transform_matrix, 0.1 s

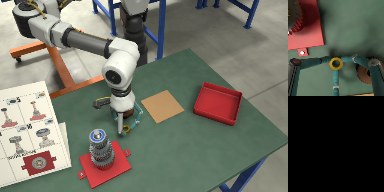R 639 -340 20, 0 0 -100, -81 59 0, 28, tips 0 -19 199, 17 11 200, -18 10 199. Base. Camera 1122 -508 765, -59 30 -75, 46 89 -1
matrix: -0.588 -0.809 0.004 0.639 -0.809 0.588 0.000 -0.340 -0.002 -0.003 -1.000 0.020; gripper: 0.028; thumb: 0.000 -0.019 0.199; index: 0.017 0.011 0.200; middle: -0.018 0.010 0.199
base: 0.000 0.000 0.000

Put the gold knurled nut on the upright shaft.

matrix: -0.588 -0.809 0.004 0.638 -0.809 0.588 0.000 -0.340 -0.002 -0.003 -1.000 0.038; gripper: 0.013; thumb: 0.000 -0.005 0.194; index: -0.002 -0.001 0.192; middle: -0.001 0.000 0.193
